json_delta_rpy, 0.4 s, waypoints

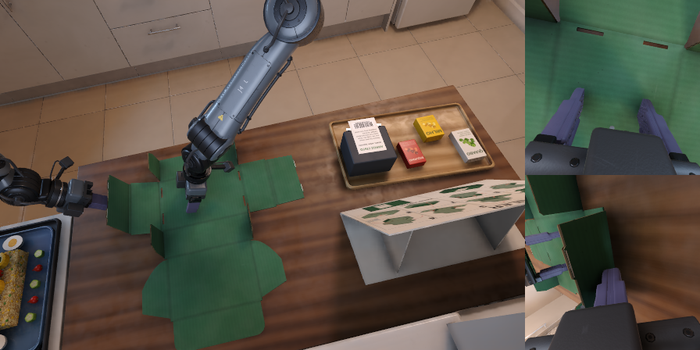R 398 -213 843, 1 65 -76, 7 -76 -65, 0. L 391 -16 799, 2 -38 -93, -100 -5 0, 70. Base. Camera 806 183 1594, -49 2 -87, 16 98 -7

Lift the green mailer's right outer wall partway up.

{"right": {"position": {"x": -2.7, "y": 42.7, "z": 51.0}, "rotation": {"roll": -5.1, "pitch": -0.3, "yaw": 0.0}}, "left": {"position": {"x": -0.5, "y": 0.7, "z": -11.9}, "rotation": {"roll": 0.1, "pitch": -0.1, "yaw": 0.1}}, "base": {"forward": 0.1, "left": -0.1, "turn_left": 0.0}}
